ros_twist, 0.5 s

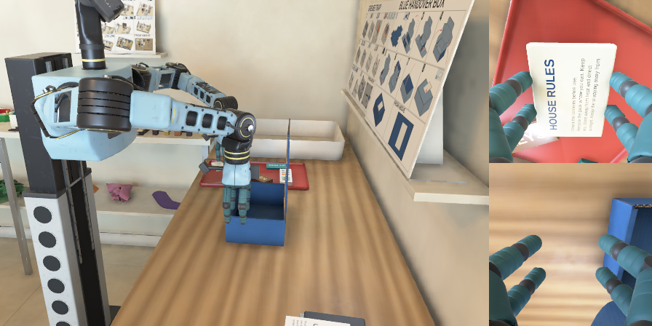R 480 -200 137, 1 0 -100, 0 100 0, 52, tips 19 -34 131, 19 34 131, -19 34 131, -19 -34 131. L 367 328 63, 1 0 -100, -45 89 0, 69, tips 18 43 131, 19 -42 131, -19 -42 131, -19 43 131. Base. Camera 598 -1072 592, -11 93 -35, 99 12 1

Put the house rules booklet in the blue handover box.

right_twist: {linear: {x: 0.001, y: -0.001, z: 0.000}, angular: {x: 0.00, y: 0.00, z: 0.00}}
right_gripper: {position: 0.052}
right_thumb: {thumb_x: 0.000, thumb_y: 0.000, thumb_z: 0.000}
right_index: {index_x: 0.000, index_y: 0.000, index_z: 0.000}
right_middle: {middle_x: 0.000, middle_y: 0.000, middle_z: 0.000}
right_ring: {ring_x: 0.000, ring_y: 0.000, ring_z: 0.000}
left_twist: {linear: {x: 0.168, y: -0.178, z: 0.080}, angular: {x: 0.00, y: 0.00, z: 0.00}}
left_gripper: {position: 0.055}
left_thumb: {thumb_x: 0.000, thumb_y: 0.000, thumb_z: 0.000}
left_index: {index_x: 0.000, index_y: 0.000, index_z: 0.000}
left_middle: {middle_x: 0.000, middle_y: 0.000, middle_z: 0.000}
left_ring: {ring_x: 0.000, ring_y: 0.000, ring_z: 0.000}
cmd_vel: {linear: {x: 0.000, y: 0.000}, angular: {z: 0.000}}
